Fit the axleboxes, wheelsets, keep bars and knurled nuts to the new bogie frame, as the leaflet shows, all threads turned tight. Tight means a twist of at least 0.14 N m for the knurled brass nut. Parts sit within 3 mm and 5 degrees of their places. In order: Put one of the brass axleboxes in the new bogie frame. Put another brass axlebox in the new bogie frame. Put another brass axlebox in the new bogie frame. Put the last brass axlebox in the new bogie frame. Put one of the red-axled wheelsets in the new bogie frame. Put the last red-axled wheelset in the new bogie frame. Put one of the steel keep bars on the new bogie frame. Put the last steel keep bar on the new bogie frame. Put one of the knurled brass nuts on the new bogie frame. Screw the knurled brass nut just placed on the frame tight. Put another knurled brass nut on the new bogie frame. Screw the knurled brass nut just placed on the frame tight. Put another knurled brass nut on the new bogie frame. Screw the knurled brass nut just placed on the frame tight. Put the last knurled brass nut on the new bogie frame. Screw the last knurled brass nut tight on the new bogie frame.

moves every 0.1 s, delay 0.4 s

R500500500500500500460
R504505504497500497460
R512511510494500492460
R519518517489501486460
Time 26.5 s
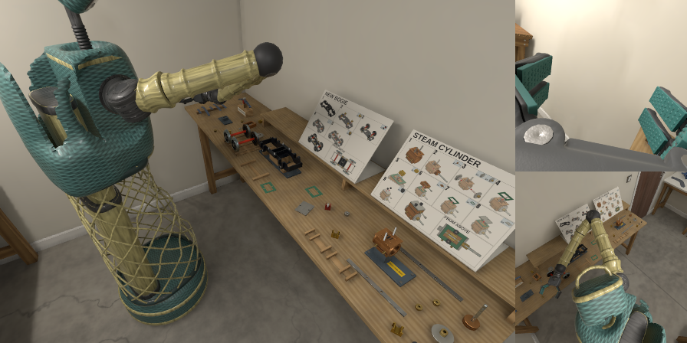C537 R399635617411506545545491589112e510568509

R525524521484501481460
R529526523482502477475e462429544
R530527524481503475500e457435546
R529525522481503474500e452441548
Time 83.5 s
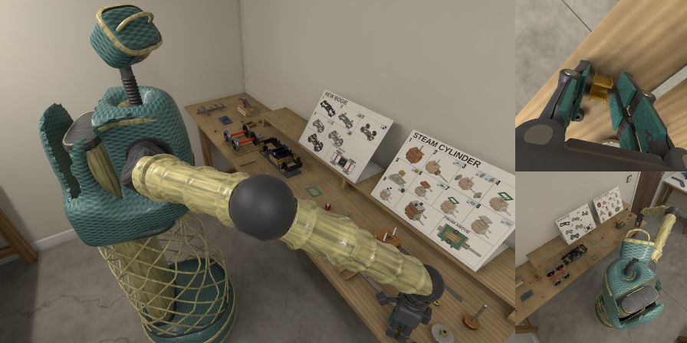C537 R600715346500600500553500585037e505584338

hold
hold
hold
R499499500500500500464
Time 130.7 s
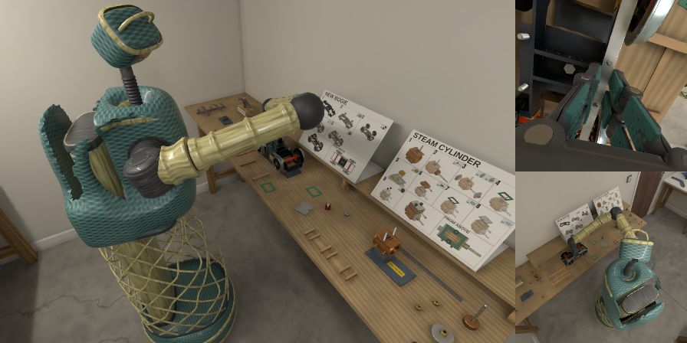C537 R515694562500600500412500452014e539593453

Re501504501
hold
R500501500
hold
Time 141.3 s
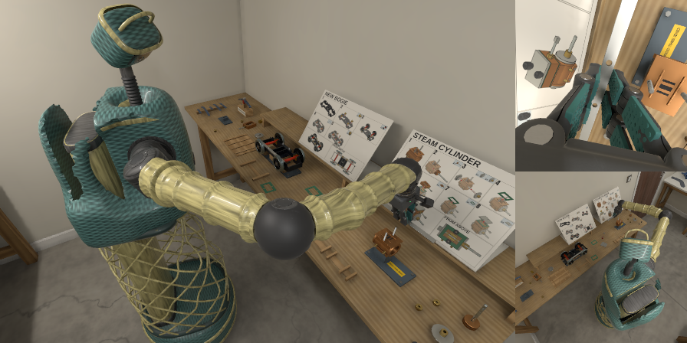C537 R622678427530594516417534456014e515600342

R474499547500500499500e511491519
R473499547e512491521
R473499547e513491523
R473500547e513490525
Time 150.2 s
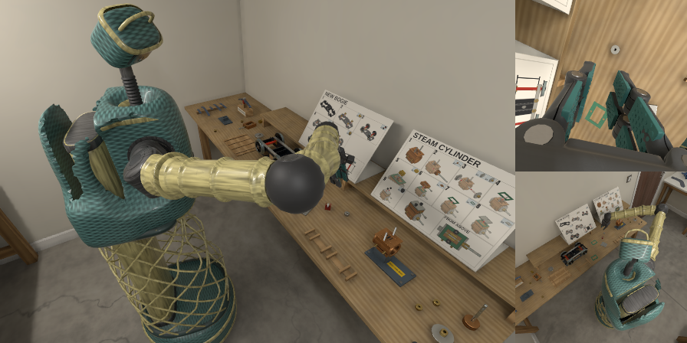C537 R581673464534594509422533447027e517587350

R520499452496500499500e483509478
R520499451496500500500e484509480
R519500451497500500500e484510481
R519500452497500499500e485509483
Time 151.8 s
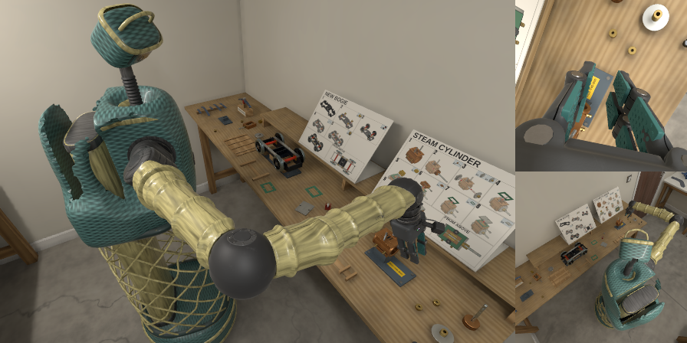C537 R617677377532594493423522440027e497603323

R503537490502500510500
R501533495501499506500
R500524500
R499512502
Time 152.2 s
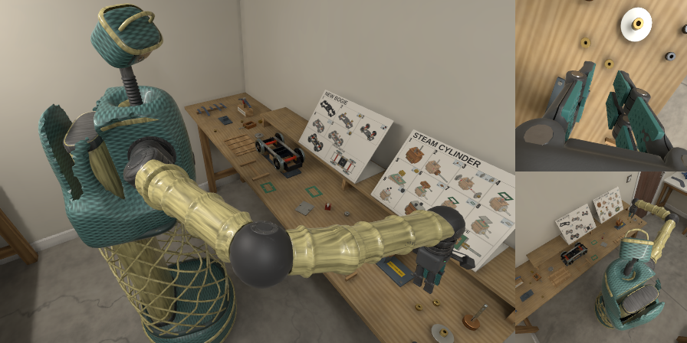C537 R623691364508600498420505440027e508606332

hold
hold
hold
R500506500
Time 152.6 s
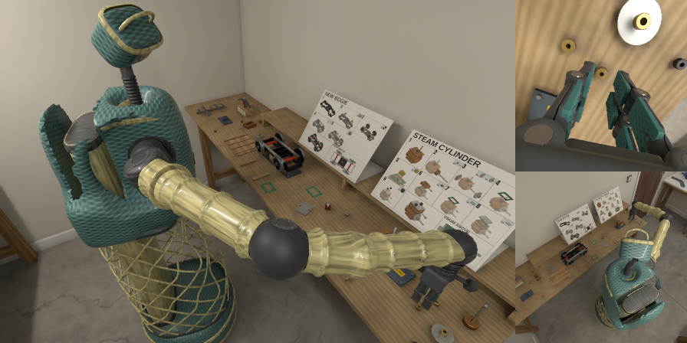C537 R623704362499600500421500439027e512610336

R499514499
R498516498
R498514499
R499511500
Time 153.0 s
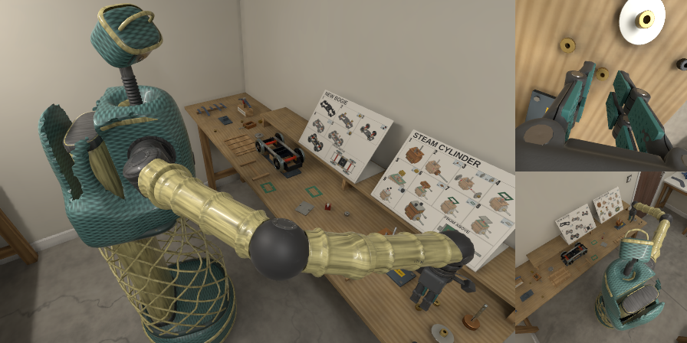C537 R623704362500600500421500439027e512610336

R499508501
R499504501
R499501501
hold
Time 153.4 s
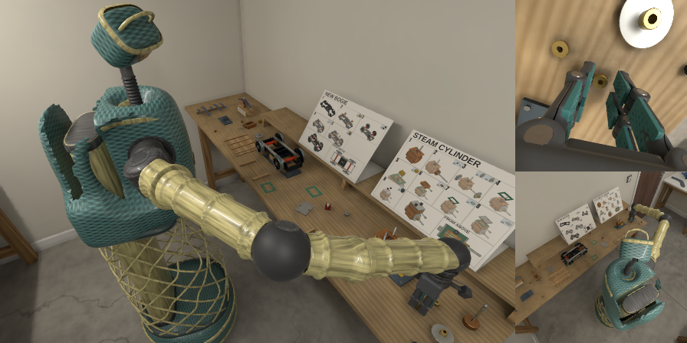C537 R623712361500600500421500439027e513612336

hold
hold
R500499501
R500499502
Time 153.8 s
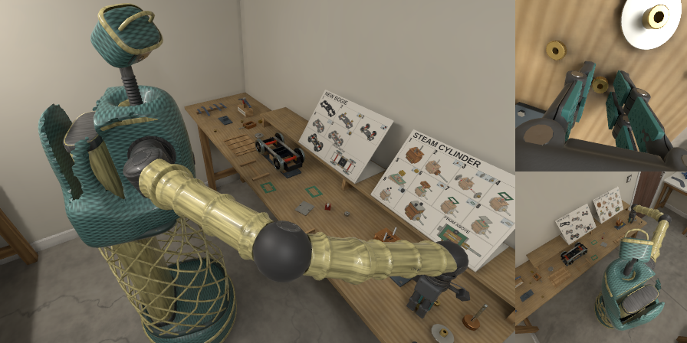C537 R623713361500600500420500439027e513613336

hold
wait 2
R499499501500500500473
hold
hold
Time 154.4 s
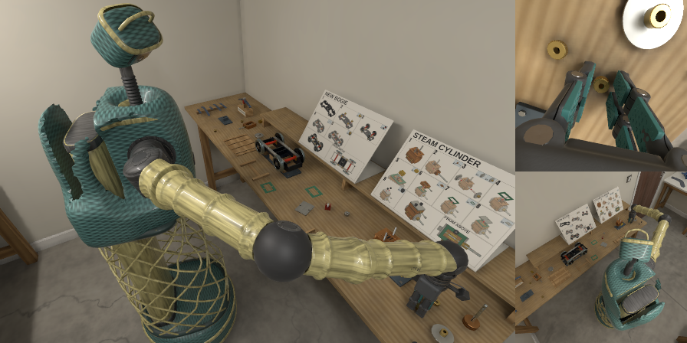C537 R623713362500600500420500439027e514613337

R500499500
Re498504498
hold
hold
hold
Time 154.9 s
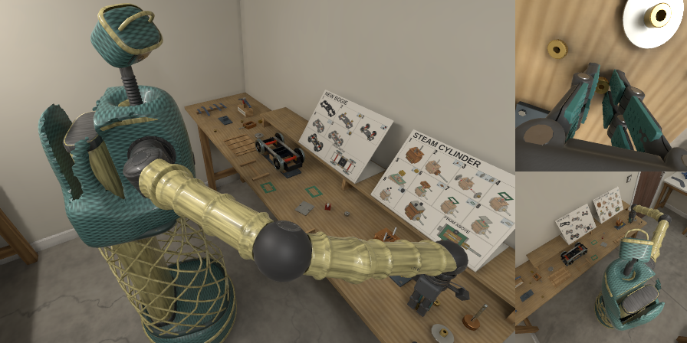C537 R623713362500600500420500439016e514613337

R500487501
R499474501
R498462503499497497500
R498456505498493493500
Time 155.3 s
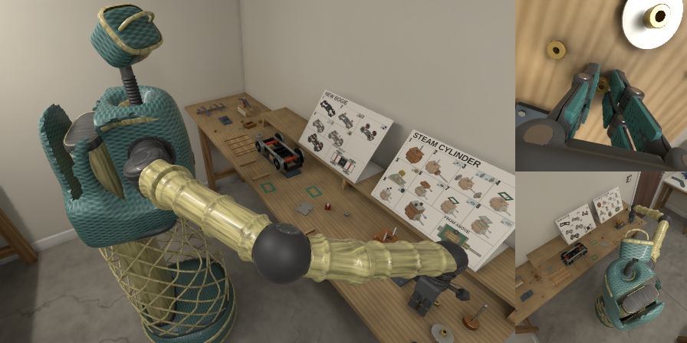C537 R623713362500600500420500439016e513614336

R496455509496492489500e478486481
R495459512495492487500e474489479
R493464517494492486500e475494480
R490467522494491486500e475495481
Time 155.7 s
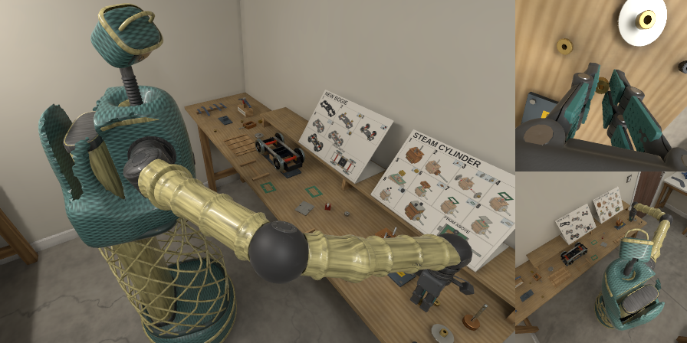C537 R623701362504600499423502437016e508607332

R485470529495490488500e479494485
R481472536496489491500e484496489
R479478543497489496500e493496496
R477485546497488500500
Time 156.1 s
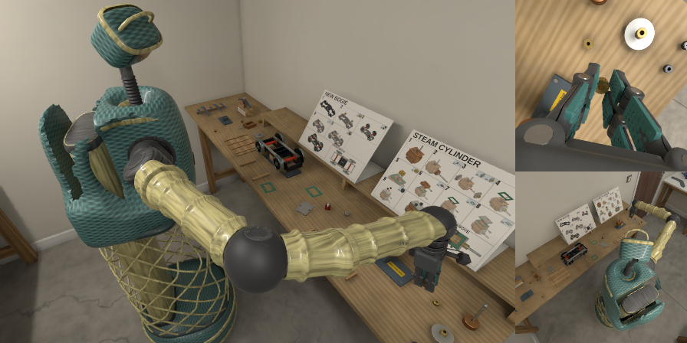C537 R620684368525597493433512427016e497604323

R476491548498487502500
R475496548498487503500
R475499547498487502500e508492508
R476500548498487502500e510494509
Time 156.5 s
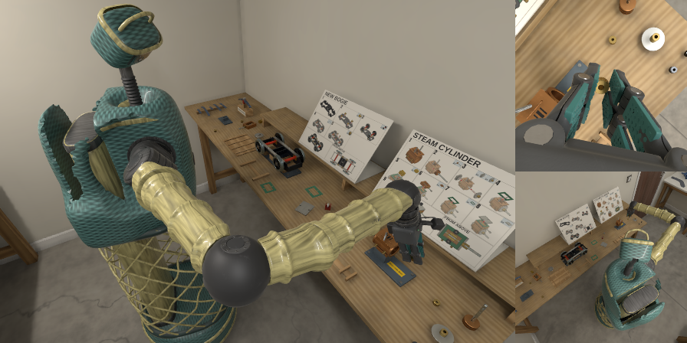C537 R611673384537592493448514416016e493601320

R476500548498487502500e511494510
R476500549498486502500
R475500549498485501500
R475500548498486501500
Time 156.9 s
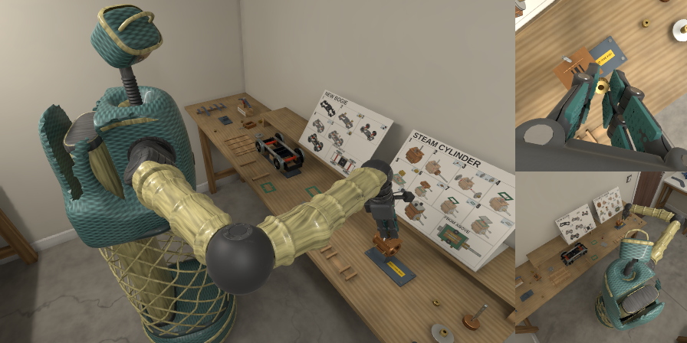C537 R600671405537593496465510407016e496598324

R475500548498486501500e516490518
R476500548498485501500e517491520
R476500547498485501500e517491521
R475499547499486501500
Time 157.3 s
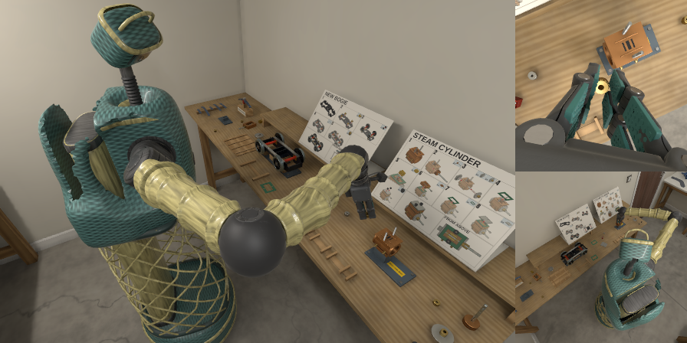C537 R589671426536593500486506401016e502592331

R475499548499486501500
R475500548498485501500e519489528
R475500548498485501500
R476500548499485500500
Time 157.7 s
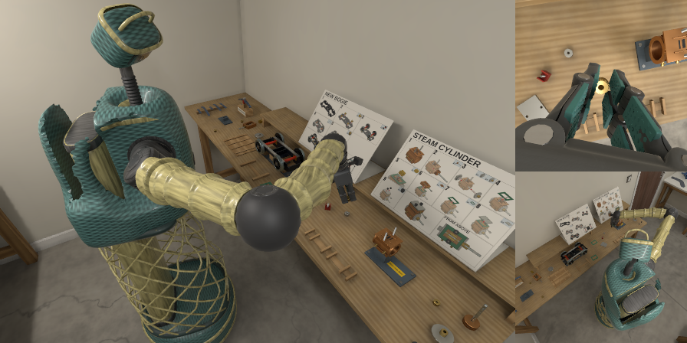C537 R578671447534594504508502400016e510587340

R476499548499486500500e518489532
R475500547499486500500e518492533
R475500548499485500500e517492535
R475500548499486500500e517493537
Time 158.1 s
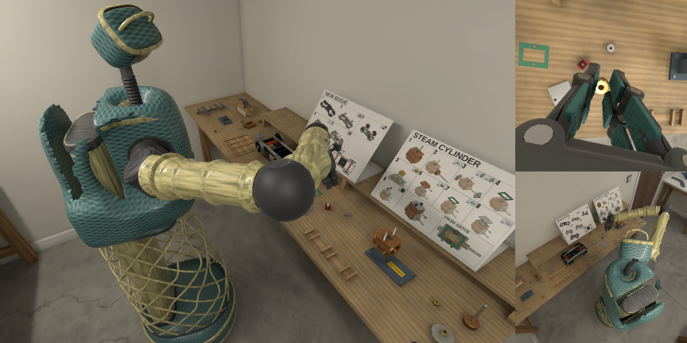C537 R566671468532594509530499405016e518581354

R475500548499486500500e516492539
R476500547500486499500e514492540
R476499547500487499500e513494540
R475499547500487500500e512495542
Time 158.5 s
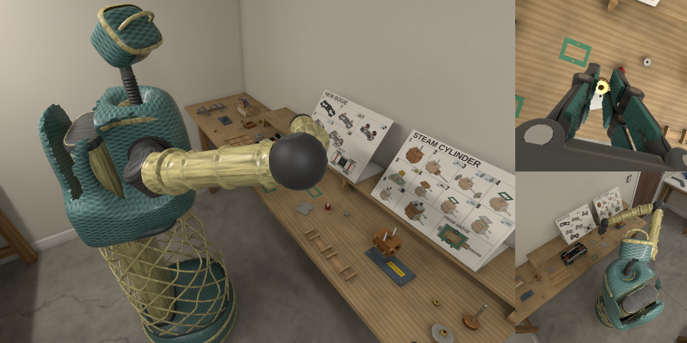C537 R555671489530594514551496414016e526577371

R476500548500487500500e510494543
R476500548499487500500e510497543
R475500548498487502500e509499547
R475500546496488504500e507499551
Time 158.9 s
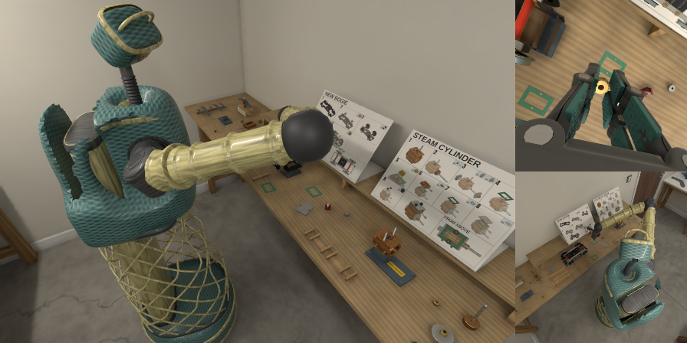C537 R544671510528594518567495426016e531574390

R476500544493489507500e507503552
R478501541490490510500e506507553
R478506539489491511500e505511555
R479512537489491510500e504516555
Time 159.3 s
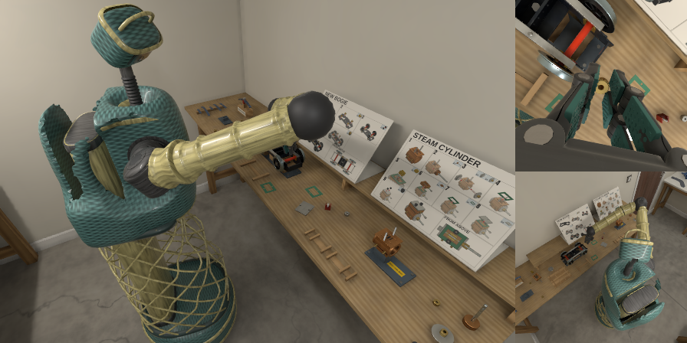C537 R532671531522595520581494441016e535572411

R484524529491492507500e505522546
R490533518495493504500e505524532
R495532508e504519519
R499524501500499500500e503512508
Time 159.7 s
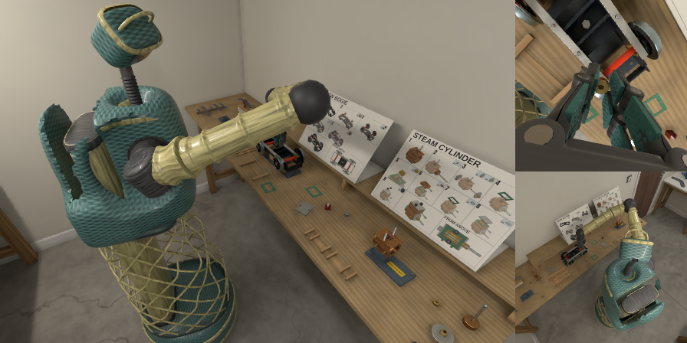C537 R522673548506600507589498455016e537577436

R499513499e502507502
hold
hold
hold
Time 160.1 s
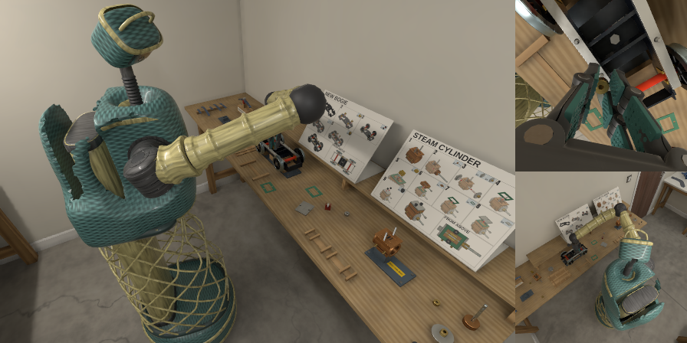C537 R518686556500600500593500462016e539585446

R501499499
hold
R500501500
R500503499
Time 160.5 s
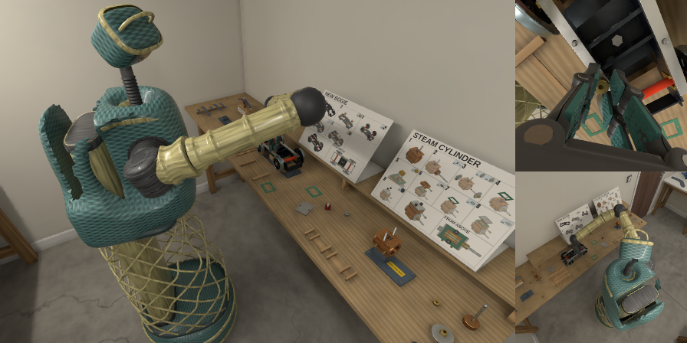C537 R518688555500600500593500462016e539586446

R500504499
R500504500
R500503500
R500502500
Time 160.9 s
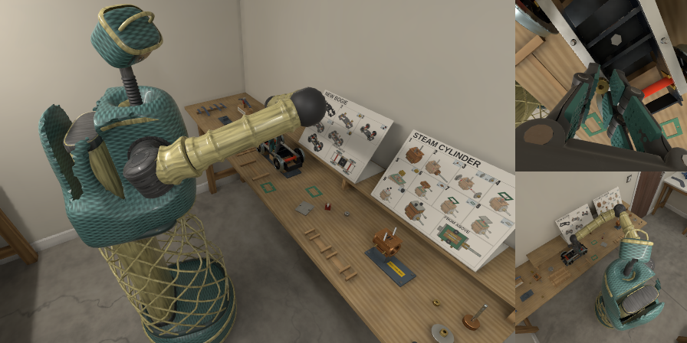C537 R518689555500600500593500462016e539586446

R500501500500512500500
R500501500500533500500e497492504
R500501500500547499500
R500501500500551499500e493484506
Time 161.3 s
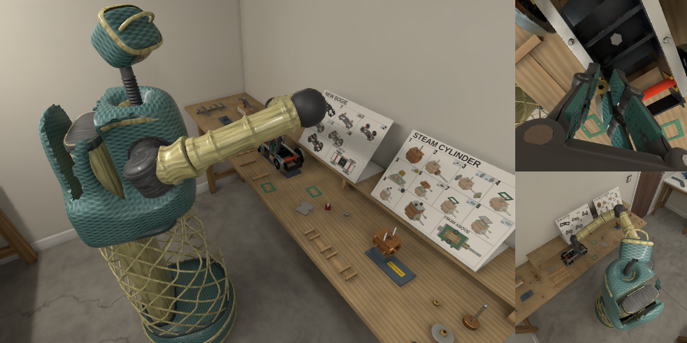C537 R519690555500600500593500462016e539587446

R500501500500552499500
R500501500500551499500e492484507
R500501500500551499500
R500501500500552499500e490481509
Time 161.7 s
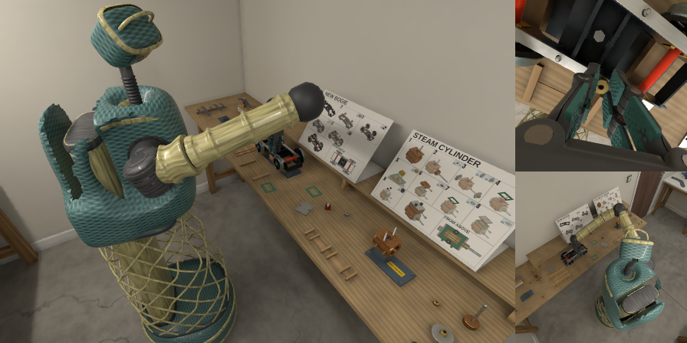C537 R519690555500600500552500415016e537582448

R500501500500552499500
R501501500500553499500e486478513
R501501500500554499500e485478513
R501500500500554499500
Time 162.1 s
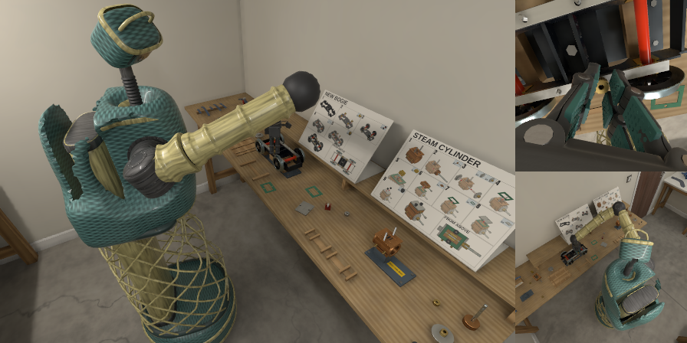C537 R518690555499600500476500403016e533574451

R501500499500554499500e481476516
R501500499500554498500
R501500499500554498500e477475520
R501500499499554499500
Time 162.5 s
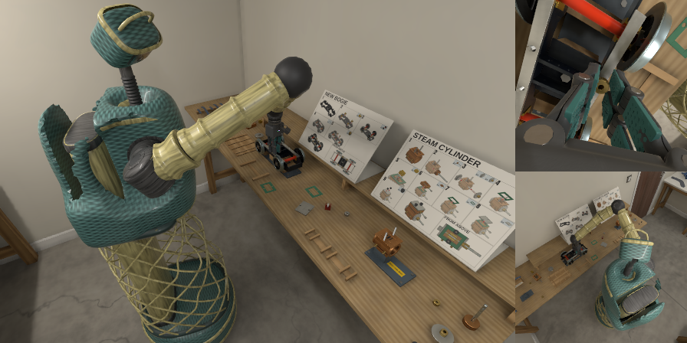C537 R518690555499600500412499452016e526564457

R501499499500554499500
R501499499500554499500e471477524
R501499499499554499500
R501499499499554499500
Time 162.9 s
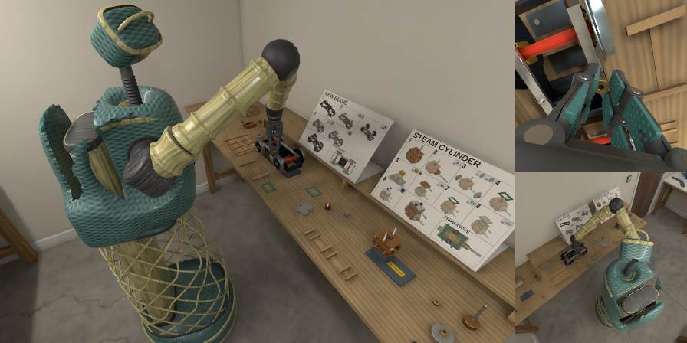C537 R518691555499600501406499533016e517554464

R501499499500554499500e467482527
R501498499500554498500
R502498499500554499500e466486527
R502498499499550499500e480492516
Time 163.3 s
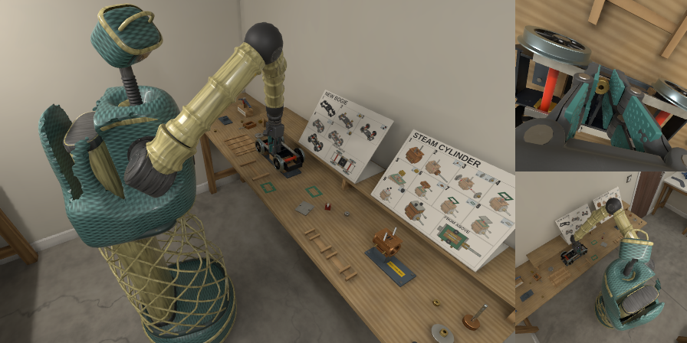C537 R518691555499600500461499592016e504545475

R502498499499546499500e492497506
R502498499500545499500e497498501
R502498499500546499500e499499500
R502498499500538499500e498499500
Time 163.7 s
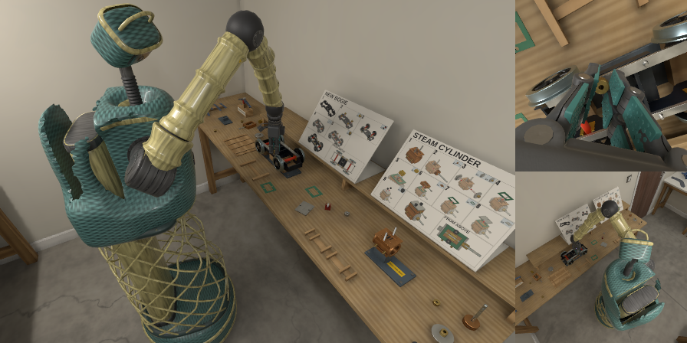C537 R518691555499600500540500592016e492540484

R502498499500520499500
hold
hold
R501494500500500499510
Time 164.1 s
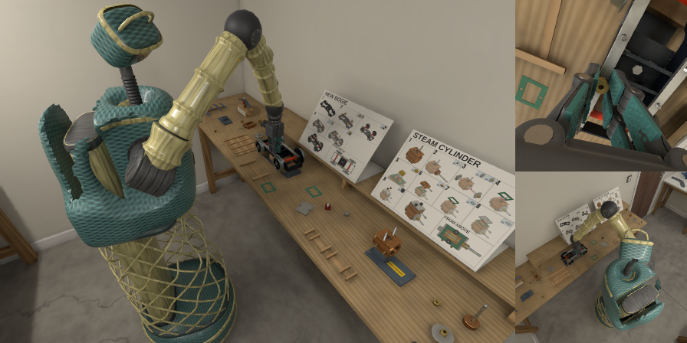C537 R518691555499600500587501549016e492540484

R500490501500496499508
R500490501500476499500e513500484
R499497500499455500500e529509476
R500502500499447501500
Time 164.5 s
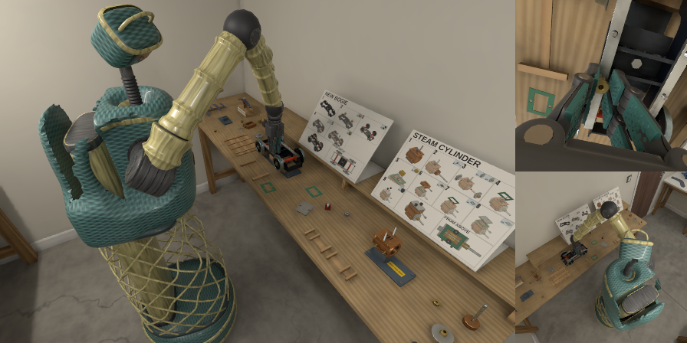C537 R518691555499600500590501544017e491539485

R500502501499446501500e532517475
R499500501500446500500
R499500500500446500500e531521475
R499500499499446501500
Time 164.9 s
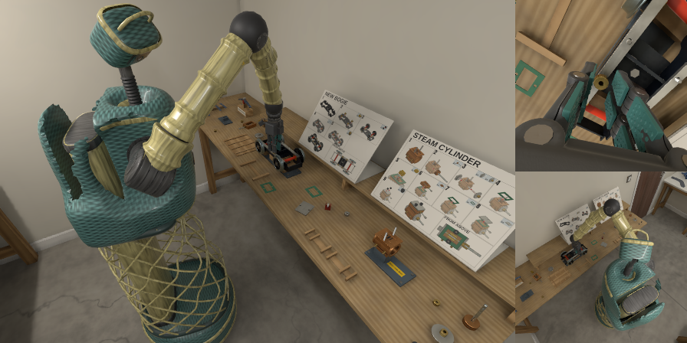C537 R518688555500600500552500585024e501542476

R500501500499446501500e528524478
R500501500500446500500e526525479
R500501500500446500500
R500500500499446500500e521525483
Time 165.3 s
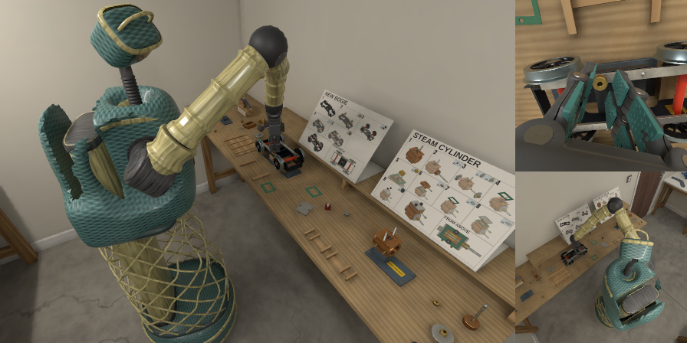C537 R518688555500600500472500596024e514551466

R500500500499446500500
R500501500499446501500e518524485
R499500500499446501500
R499501500500447501500e514523488
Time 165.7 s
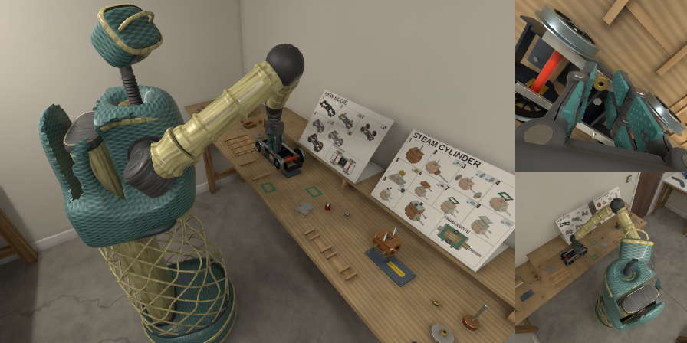C537 R518688555500600500410500543024e525562457

R499501500500448500500e513522488
R500500500500449500500
R500500501499449500500e510519492
R499500501499449501500
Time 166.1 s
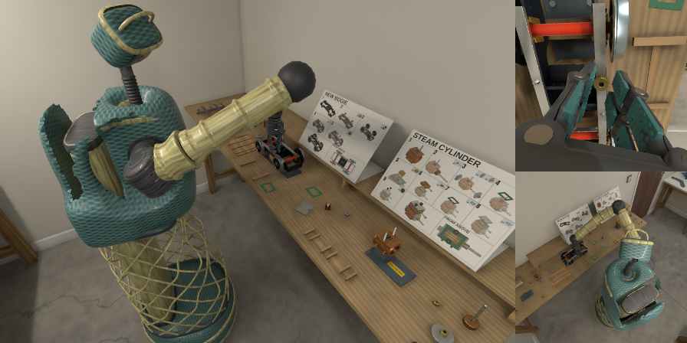C537 R518688555500600500407500463024e532572451

R500501500499448501500e508517493
R500500500500448500500e508517493
R499500500500449500500
R500500500500449501500e506515494
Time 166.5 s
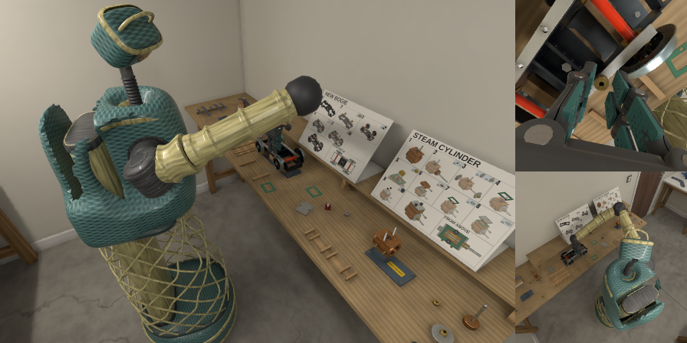C537 R518688555500600500461500408024e536581448

R499501500499448501500e506517495
R500501500499448500500e506517495
R500500500500449500500
R499501500500458501500e503510497
